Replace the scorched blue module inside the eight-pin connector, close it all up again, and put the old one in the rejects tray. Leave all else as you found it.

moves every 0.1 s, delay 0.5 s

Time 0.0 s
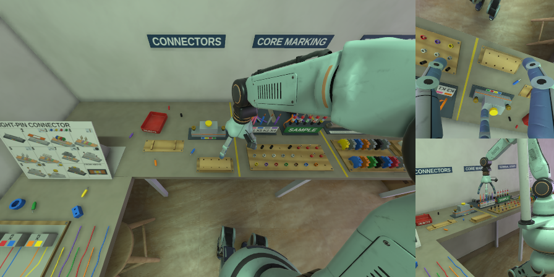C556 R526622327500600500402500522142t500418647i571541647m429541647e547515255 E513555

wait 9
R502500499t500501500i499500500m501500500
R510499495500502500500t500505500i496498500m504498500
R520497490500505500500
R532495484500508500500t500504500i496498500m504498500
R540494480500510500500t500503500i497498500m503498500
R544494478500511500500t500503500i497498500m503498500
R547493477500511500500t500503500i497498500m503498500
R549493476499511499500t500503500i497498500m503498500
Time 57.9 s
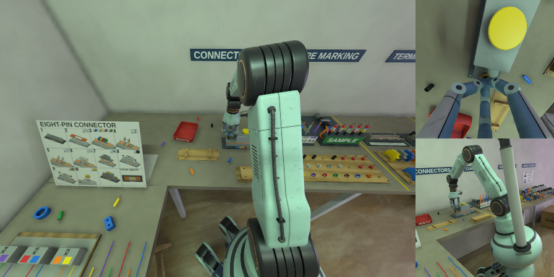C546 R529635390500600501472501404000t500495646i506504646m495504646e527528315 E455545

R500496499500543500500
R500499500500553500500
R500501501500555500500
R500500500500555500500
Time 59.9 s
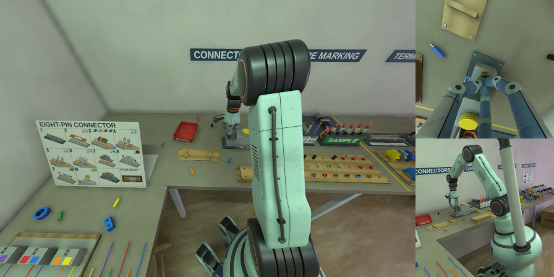C546 R529633389500600500536500593000t500494647i507505647m494505647e527527314 E455545

R500500500501555500500
R500500500501555500500m505498497
R500500500500555500500
R500500500500555500500
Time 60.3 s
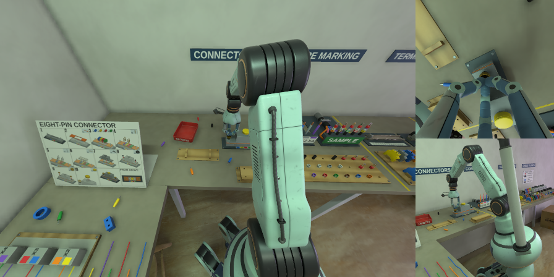C546 R529633389500600500589500545000t500493647i507505646m494505647e527527314 E455545

R500500500500555499500t500503498
R500500500500556499500
R500502500500552500500
R500507500500533500500
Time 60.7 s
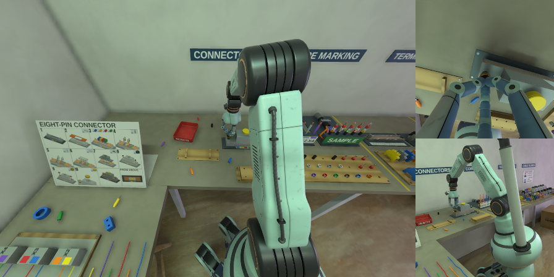C546 R529633389500600500589500455000t500493647i507505647m494505647e527527314 E455545

R500512500500508500500
R500509500500479500500
R500509500500456500500t500507496i491495495m509495495
R500509500499446500500t500515492i482490488m519489488
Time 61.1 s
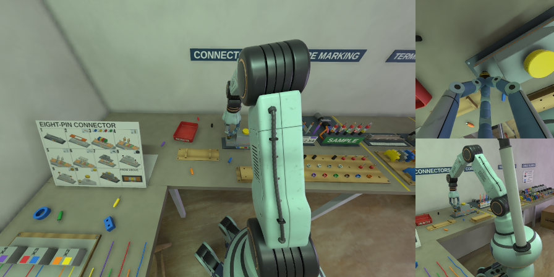C546 R529633389500600500529500404000t500493646i507505647m494505647e527528314 E455545

R500509500499443500500t500522486i474485479m527484478
R500508501499443500500t500522487m528484479
R500508500499443500500i475485480m527484479
R500508500500443500500
